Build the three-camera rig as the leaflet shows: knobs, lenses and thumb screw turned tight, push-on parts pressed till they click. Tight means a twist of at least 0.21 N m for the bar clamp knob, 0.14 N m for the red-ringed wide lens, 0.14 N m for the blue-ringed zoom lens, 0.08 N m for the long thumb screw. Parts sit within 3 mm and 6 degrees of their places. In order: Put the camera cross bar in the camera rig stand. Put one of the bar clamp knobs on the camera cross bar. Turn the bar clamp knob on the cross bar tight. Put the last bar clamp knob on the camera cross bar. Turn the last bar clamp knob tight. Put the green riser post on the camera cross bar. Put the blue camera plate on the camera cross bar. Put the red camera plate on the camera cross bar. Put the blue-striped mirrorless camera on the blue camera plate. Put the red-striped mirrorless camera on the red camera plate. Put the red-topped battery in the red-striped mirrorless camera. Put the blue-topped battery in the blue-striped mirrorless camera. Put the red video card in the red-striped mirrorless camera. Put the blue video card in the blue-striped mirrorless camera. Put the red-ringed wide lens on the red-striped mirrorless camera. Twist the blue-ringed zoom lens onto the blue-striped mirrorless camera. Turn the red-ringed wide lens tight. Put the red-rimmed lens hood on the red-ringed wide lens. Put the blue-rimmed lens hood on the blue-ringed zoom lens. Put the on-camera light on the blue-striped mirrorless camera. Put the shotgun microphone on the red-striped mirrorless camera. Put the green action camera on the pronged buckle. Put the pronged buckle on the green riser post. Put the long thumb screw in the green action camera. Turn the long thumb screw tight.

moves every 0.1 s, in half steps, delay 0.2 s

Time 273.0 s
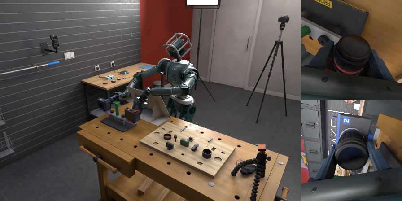C524 R399711717439500421470593523057e462687825 L465714657450587499572541444068e567663659

L500498500520500526500
L500500500510500512500
L498500500503500505500
L498500500500500502497
L500500500500500500500
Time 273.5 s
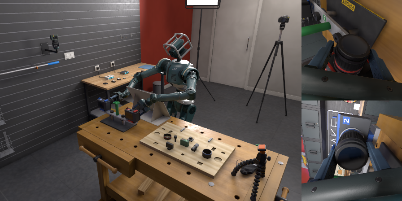C524 R399711717439500421470593523057e462687825 L465713658428568516556570456068e578671658

L500500500500500498497
L500500500
L500502500500500500497
hold
L500500500500500500497
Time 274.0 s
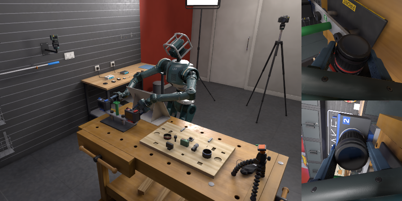C524 R399711717439500421470593523057e462687825 L464713658428567516556570456062e578671658

hold
L500498500500500500497
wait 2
L500500500495500493500
L502500500486500484500e478476500
L502502500477500470500
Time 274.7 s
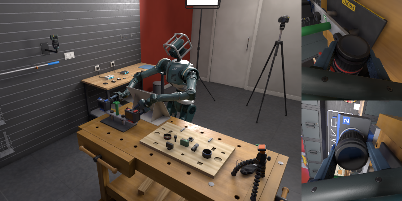C524 R399711717439500421470593523057e462687825 L464713658428567516556570456057e578671658

L502502498468500460500
L504504499463500453500
L504502499463500453500
L504502499461500453500
L504500499461500453500
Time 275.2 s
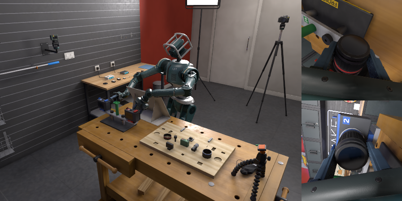C524 R399711717439500421470593523057e462687825 L465714657450586499572541444057e567662659

L504500499465500456500
L502500498470500461500
L502498500480500472500
L500496500490500486500
hold
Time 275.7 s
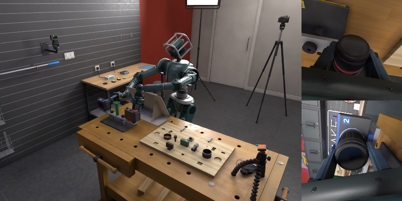C524 R399711717439500421470593523057e462687825 L466714656486595470579492439057e548655669

L500498502
hold
L500498502498500498500
hold
hold
R502500500
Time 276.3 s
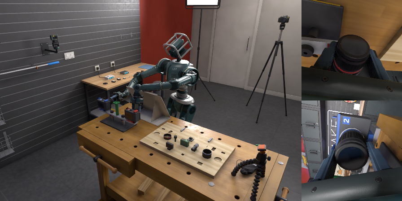C524 R399711717439500421470593523057e462687825 L466714656492594467578485440057e545655671

R504500503 L501498504
hold
hold
R504502503500500498515 L501498504498500500515
hold
hold
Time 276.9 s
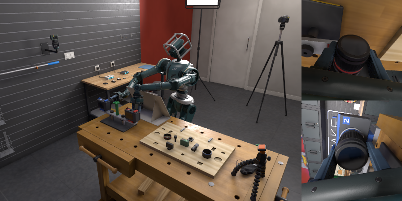C524 R400711717439500421470593523057e462687826 L466714656492594466578485440057e545655671

L500502500500500498500
R500500502 L500500500
R510500512 L503488505
R520498526500500500504 L504468511
R533498544502498502500 L505442521
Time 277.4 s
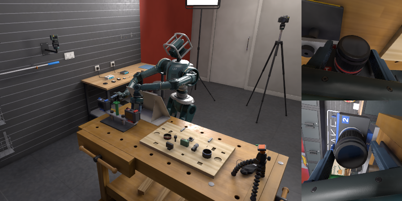C524 R400711717439500421471593523072e462687826 L466714656492594466578484440072e544654671

R540496553507496509500 L506422527
R535492544520490524500 L506408523
R522482524535482536500 L505404517
R513470510545472546500e485438530 L503400509
R507466507547468544500 L500404502e497448518
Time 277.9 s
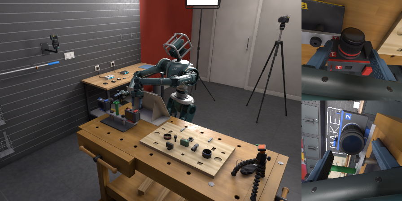C524 R408710728441501419463589528076e461685839 L467698661492594466578485440072e546647671

R503476507534476530500 L500436500e497448518
L500476502e501452516
R500502500 Le504458515
Le503458517
R500498500 Le503458519
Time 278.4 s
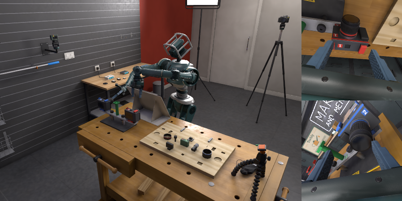C524 R410704730456512411433562541076e458673845 L468679663493594466578484440072e546634675

Le503460521
Le500462524
Le500462526
R502494500504496503500 L500494498500500502504e500464524
R505472505523480508500 L497474504507498507500e508474511
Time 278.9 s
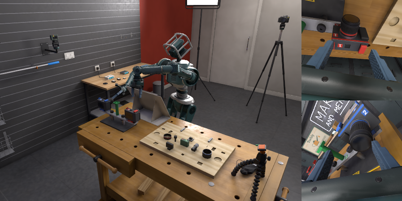C524 R410704730456512411434563541076e458673845 L468680663493594466578484440072e546624680

R508448511546462516500 L492456509518498513500e517486497
R509438518558456528500 L485460516537494524500e529502474
R507448519558456540500 L480480523553488535500e540520454
R506460513552458551500 L477494527564482541500e546534443
R505470509545458558500 L475496528571478540500e546544443
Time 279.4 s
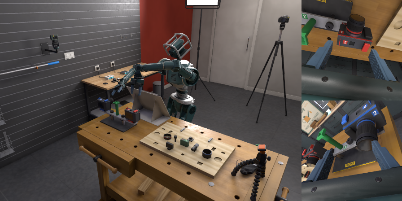C524 R411696732473532409419543539076e458666848 L466673665483596478580500440072e550619681

R503478509541458561500 L475492528573476538500
R501482508536458563500 L475490526573472534500
R499484506534456562500 L476490522572470530500
R499484506534454562500 L476490522575468526500
R499486506536454563500 L478490521576466520500
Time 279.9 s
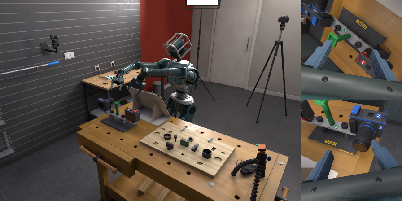C524 R412688735482556419402483510076e457658845 L460671672450582527579556476076e561630667

R499486508537454561500e501468484 L479490519576464517500e530552475
R499484508537452559500 L479490519575464510500
R499484508537452557500 L479492517574464506500
R499486506538450555500 L475492518570458505500
R499486506540450555500 L470494520564450506500
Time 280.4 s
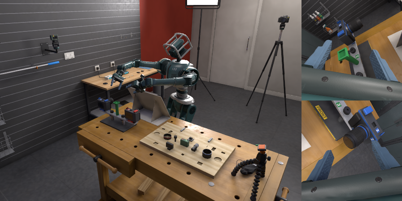C524 R412684737478569431432439460076e457651841 L454668677424543549564564543076e569644660

R499484508540450553500 L464494524539446510500
R498484510542448551500 L459496528518444515500
R496484510545448550500 L458496532513440510500e458448522
R496484510547448548500 L463500526520438501500e440434535
R499482508549448545500 L471502518534436489500
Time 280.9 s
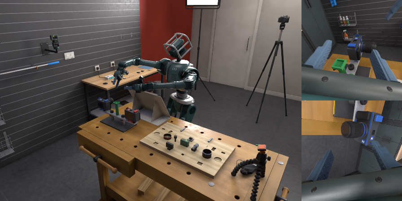C524 R411680738470579446492441419076e457644836 L445666683404515524528539587076e571648659

R498484510550448543500 L476506512546438481500
R497484508545454536500 L480508509546438477500
R497488506538462528500e509470481 L484510510540440476500
R499492504523478518500e506480489 L490506509525454482500
R500496502511490508500 L495502505514472488500
